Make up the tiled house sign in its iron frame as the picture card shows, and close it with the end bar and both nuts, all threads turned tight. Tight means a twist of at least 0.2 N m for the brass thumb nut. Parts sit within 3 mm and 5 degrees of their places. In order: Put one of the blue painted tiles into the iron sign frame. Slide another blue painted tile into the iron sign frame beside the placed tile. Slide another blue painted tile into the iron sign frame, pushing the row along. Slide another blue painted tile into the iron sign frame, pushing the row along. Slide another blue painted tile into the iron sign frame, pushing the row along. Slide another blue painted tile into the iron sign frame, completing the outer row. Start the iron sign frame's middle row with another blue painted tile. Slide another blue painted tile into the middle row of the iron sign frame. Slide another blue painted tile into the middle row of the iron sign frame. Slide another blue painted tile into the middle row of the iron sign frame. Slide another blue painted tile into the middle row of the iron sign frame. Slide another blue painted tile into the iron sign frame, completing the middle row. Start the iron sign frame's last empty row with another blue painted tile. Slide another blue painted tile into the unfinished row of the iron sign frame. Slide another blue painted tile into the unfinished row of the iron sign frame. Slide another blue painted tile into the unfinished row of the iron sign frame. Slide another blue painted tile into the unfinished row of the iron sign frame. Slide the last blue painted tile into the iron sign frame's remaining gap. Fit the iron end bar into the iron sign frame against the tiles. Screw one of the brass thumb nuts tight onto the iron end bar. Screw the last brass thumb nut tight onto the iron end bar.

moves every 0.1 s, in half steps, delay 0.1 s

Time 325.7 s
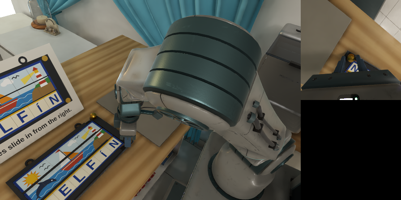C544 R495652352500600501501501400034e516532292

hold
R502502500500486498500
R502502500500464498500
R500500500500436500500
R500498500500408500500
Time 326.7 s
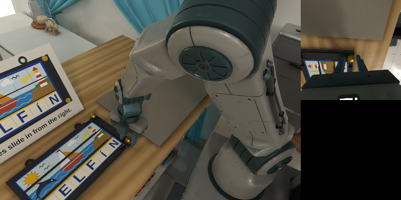C544 R495652352499600500592500462034e522525304

R500498502500382500500
R500498500500382500500
R500500500500382500500e515488534
R500500500502382500500
R500500498502382498500
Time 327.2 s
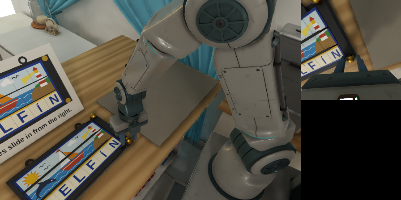C544 R495652352499600500571501571034e528519317

R500500500500382498500
R500500500500382498500
R500500500500384500500
R500500500500384500500
R500500502500382500500
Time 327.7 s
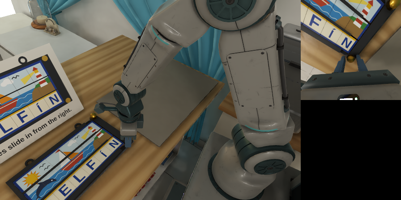C544 R495652352500600500472500596034e531517327

R500500502500382500500e509496526
R500500500500382500500
R500500498500382498500
R500500500500382500500
R500500500500384500500
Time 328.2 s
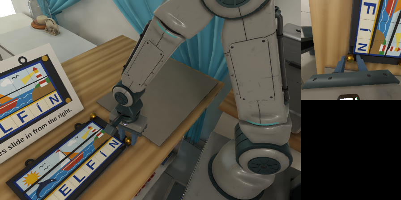C544 R495652352501600500405501532034e533517333

R500500500500384500500
R500500500500382500500
R500500502500394500500e509500520
R500500502500418500500
R500500500500450500500
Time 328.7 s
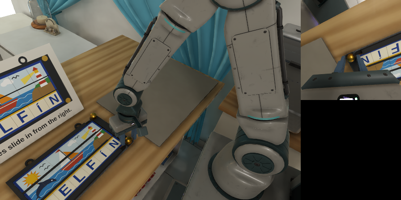C544 R495652352500600500426501432034e537517341

R502500500500478500500
hold
hold
hold
R500500500500500500481
R502500500500504500500
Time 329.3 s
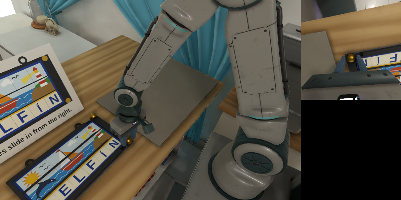C544 R495652352500600500433501425034e537517342

R502500500500524500500
R502500500500550500500
R502500500500580500500
R502500500500604500500
R502500500500614500500
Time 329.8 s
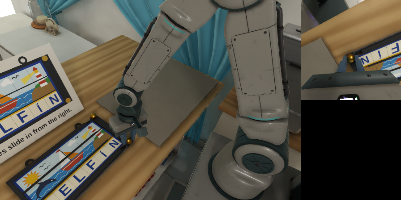C544 R495652352500600500408501460024e536517338

R502500500500616500500
R500500498500616500500
R500500498500618500500
R500500500500618500500e487502466
R498500500500616502500
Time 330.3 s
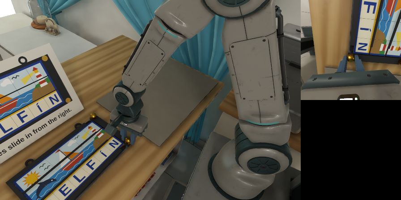C544 R495652352501600500414501552024e533517333

R498500500500616502500
R498500500500618502500
R498500500500618500500
R498500502500612500500e485506466
R498500502500584500500
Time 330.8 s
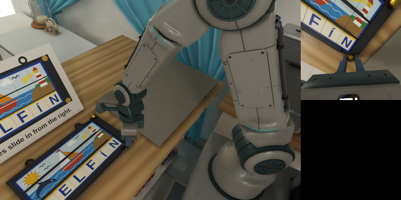C544 R495652352500600499514501599024e529518323

R498500502500556502500
R498500502500540502500
R498498502500538500500
R498498502500538500500
R498498504502538500500
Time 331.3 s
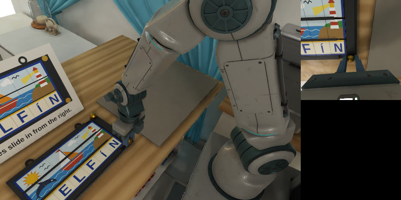C544 R495652352500600499556501583024e528519320

R498498504502538502500
R498498504502536502500
R498498504500536502500
R498498504500538500500
R498498504500540500500e491506482
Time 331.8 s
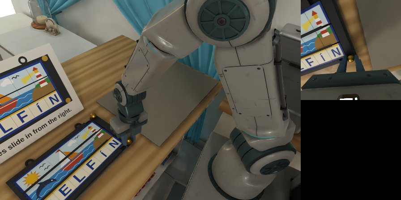C544 R495652352500600499581501559024e527519317

R498498504502538500500
R498498504502528500500
R500498504502518502500
R500498502500514502500
R500498502500514500500
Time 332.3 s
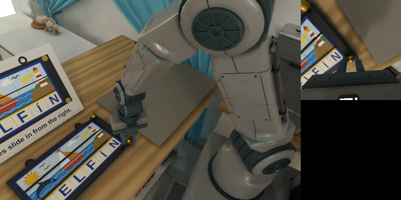C544 R495652352500600500594500535024e526521313

R500498502500514500500
R500498502500514500500
R500498500500514500500
R500500500500514500500
R500500500500512500500
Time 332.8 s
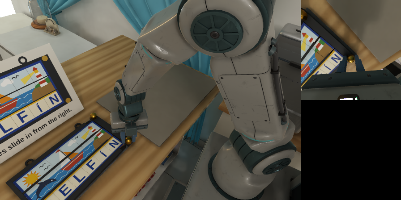C544 R495652352499600500597501523024e525521312

R500500500500512500500
R500500500500514500500
R500500500500516500500
R500500500500524500500
R500500500500532500500
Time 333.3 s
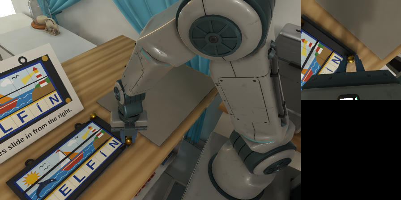C544 R495652352500600500599500511024e525521311

R500500498500538500500
R500500500500538500500
R500500500500540502500
R500500500500500500500
hold
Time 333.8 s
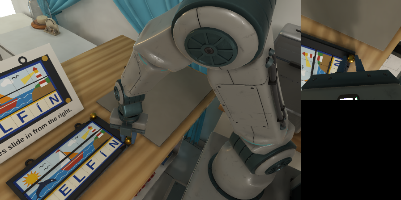C544 R495652352500600500598500480024e523523308

hold
hold
hold
R500500500500500500522
hold
hold
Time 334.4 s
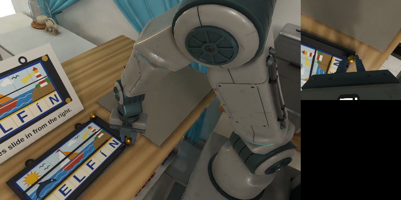C544 R495652352500600500599500487041e523522309

hold
hold
R500490500
R500474500
R504446498
R508416498
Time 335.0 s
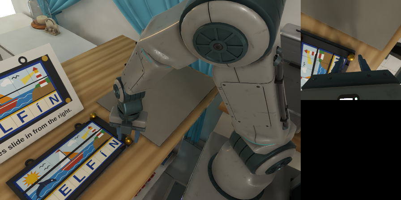C544 R495647352500600500599500487045e528520307

R516396495
R526394489
R532406487e635450540
R532430487e624462568
R528450491e611476600
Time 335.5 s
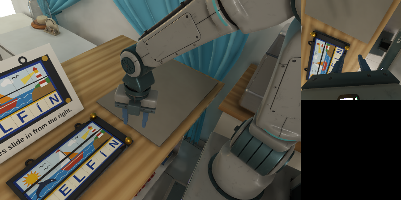C544 R501624350499600500599501487045e553509310

R522462491e604490631
R518468493e582502617
R514472500e558508572
R506484496e527506531
hold
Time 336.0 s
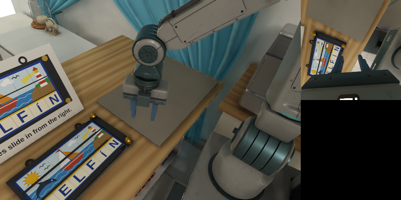C544 R506615348500600500599500487045e578507337

hold
hold
hold
hold
hold
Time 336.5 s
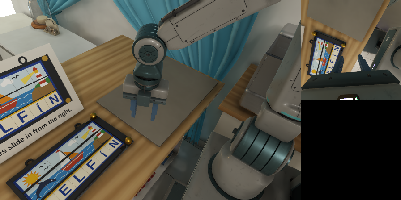C544 R506615348500600500599500487045e578507337

hold
hold
hold
hold
hold
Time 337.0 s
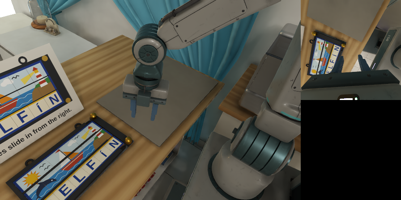C544 R506615348500600500599500487045e578507337

done
